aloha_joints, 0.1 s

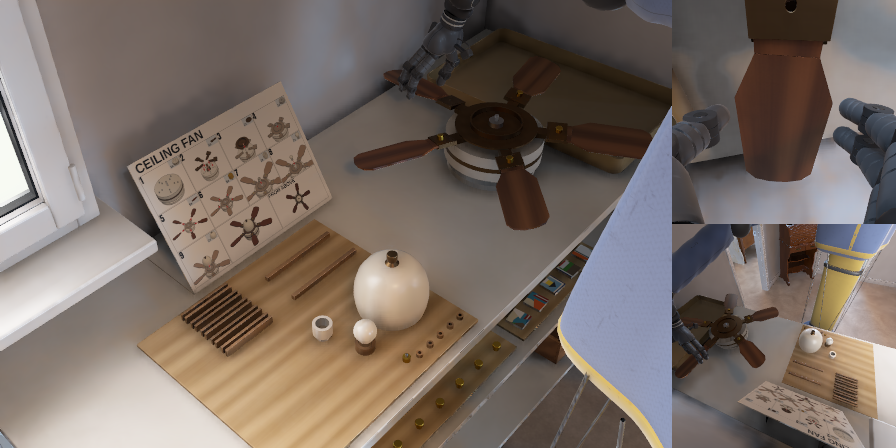R joints 78 17 -113 19 -53 31 9, 1100 -369 925, 21 23 -95, -12 97 21, 104, tips 0 -64 176, 15 62 178, -15 62 178. Torso joints 917. Base. Camera -250 747 1996, 64 -39 -66, -55 -84 -3
[1.363, 0.297, -1.970, 0.327, -0.931, 0.538, 0.156, 0.68, 0.000, -0.064, 0.176, 0.015, 0.062, 0.178, -0.015, 0.062, 0.178, 0.917, 0.000, 0.000, 0.000]

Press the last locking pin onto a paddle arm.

[1.363, 0.297, -1.997, 0.336, -0.906, 0.553, 0.183, 0.68, 0.000, -0.064, 0.177, 0.015, 0.062, 0.178, -0.015, 0.062, 0.178, 0.916, 0.000, 0.000, 0.000]
